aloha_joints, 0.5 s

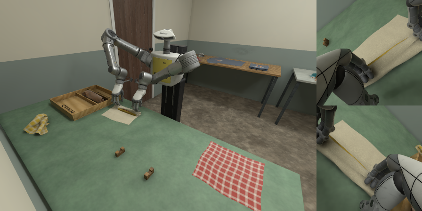R joints 118 45 -124 107 -98 35 -106, 568 -77 856, -15 -4 -99, 95 27 -16, 36, tips 14 25 134, 25 77 135, 6 77 136, -12 77 132. L joints 102 53 -109 135 57 -69 120, 538 93 856, -16 -3 -99, -98 -13 16, 35, tips 14 -25 134, 25 -77 135, 6 -77 135, -12 -77 132. Torso joints 603. Base. Camera 1195 767 1410, -70 -52 -50, -61 79 3
[1.777, 0.920, -1.905, 2.350, 0.991, -1.199, 2.094, 0.34, 0.014, -0.025, 0.134, 0.025, -0.077, 0.135, 0.006, -0.077, 0.135, -0.012, -0.077, 0.132, 2.052, 0.786, -2.158, 1.859, -1.715, 0.618, -1.851, 0.34, 0.014, 0.025, 0.134, 0.025, 0.077, 0.135, 0.006, 0.077, 0.136, -0.012, 0.077, 0.132, 0.603, 0.000, 0.000, 0.000]

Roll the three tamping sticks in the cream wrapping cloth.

[1.772, 0.922, -1.902, 2.311, 1.002, -1.179, 2.057, 0.34, 0.015, -0.025, 0.134, 0.025, -0.077, 0.135, 0.006, -0.076, 0.135, -0.012, -0.077, 0.132, 2.036, 0.777, -2.151, 1.812, -1.676, 0.615, -1.908, 0.34, 0.015, 0.025, 0.134, 0.025, 0.077, 0.135, 0.006, 0.077, 0.136, -0.012, 0.077, 0.132, 0.603, 0.000, 0.000, 0.000]
